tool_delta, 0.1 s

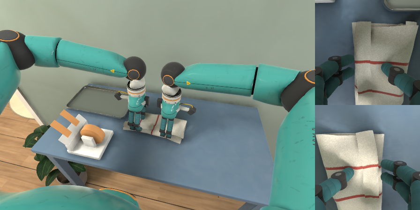R 42 499 396, -1 100 -2, -29 -2 -96, 42, tips 0 -30 145, 12 29 147, -12 29 146. L -69 499 426, 0 100 -3, 29 3 96, 42, tips 0 30 145, 12 -29 146, -12 -28 147. Base. Camera 539, 0 69 72, 100 0 0

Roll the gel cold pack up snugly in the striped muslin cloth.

R501513502499500500499t500500500i500500500m500500500 L500488501501500500499t500500500i500500500m500500500 B500500500
